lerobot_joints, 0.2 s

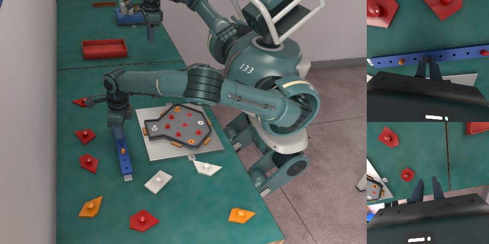R joints 147 82 -121 117 -71 110 -144, 329 -383 172, 0 0 -100, 1 -100 0, 22. L joints 115 4 -127 74 -53 67 34, 516 21 35, 0 0 -100, -34 -94 0, 10. Torso joints 252. Base. Camera 588 813 762, -26 -72 -64, -96 28 8
{"right_j1.pos": 147.1, "right_j2.pos": 81.7, "right_j3.pos": -120.6, "right_j4.pos": 116.9, "right_j5.pos": -71.1, "right_j6.pos": 109.8, "right_j7.pos": -144.2, "right_grip.pos": 20, "left_j1.pos": 115.4, "left_j2.pos": 4.5, "left_j3.pos": -127.4, "left_j4.pos": 74.4, "left_j5.pos": -53.4, "left_j6.pos": 67.2, "left_j7.pos": 33.8, "left_grip.pos": 9, "t1.pos": 251.8, "forward.pos": 0.0, "left.pos": 0.0, "turn_left.pos": 0.0}

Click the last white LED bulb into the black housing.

{"right_j1.pos": 147.2, "right_j2.pos": 81.8, "right_j3.pos": -120.6, "right_j4.pos": 116.9, "right_j5.pos": -71.1, "right_j6.pos": 109.9, "right_j7.pos": -144.2, "right_grip.pos": 20, "left_j1.pos": 119.3, "left_j2.pos": 5.9, "left_j3.pos": -125.8, "left_j4.pos": 78.2, "left_j5.pos": -52.3, "left_j6.pos": 69.0, "left_j7.pos": 35.6, "left_grip.pos": 0, "t1.pos": 251.9, "forward.pos": 0.0, "left.pos": 0.0, "turn_left.pos": 0.0}
